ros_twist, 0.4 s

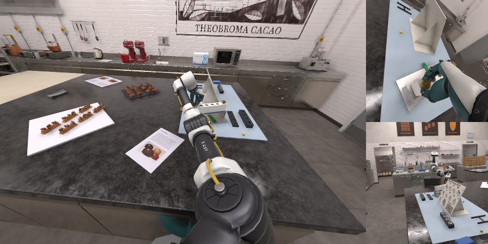R 383 -788 167, 1 0 -100, -17 -99 0, 20, tips 15 31 124, 24 65 125, 6 66 124, -9 41 57, -22 41 52. Base. Head -58 34. Camera 57 -83 563, 41 -70 -58, -85 -53 3

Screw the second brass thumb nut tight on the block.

twist: {linear: {x: 0.001, y: 0.000, z: 0.001}, angular: {x: 0.00, y: 0.00, z: 0.14}}
gripper: {position: 0.018}
thumb: {thumb_x: -0.003, thumb_y: -0.039, thumb_z: 0.011}
index: {index_x: 0.005, index_y: 0.028, index_z: 0.008}
middle: {middle_x: 0.000, middle_y: 0.016, middle_z: 0.005}
ring: {ring_x: 0.001, ring_y: -0.001, ring_z: 0.001}
little: {little_x: -0.002, little_y: 0.000, little_z: -0.001}
cmd_vel: {linear: {x: 0.000, y: 0.000}, angular: {z: 0.000}}
head: {pan: 0.00, tilt: 0.00}
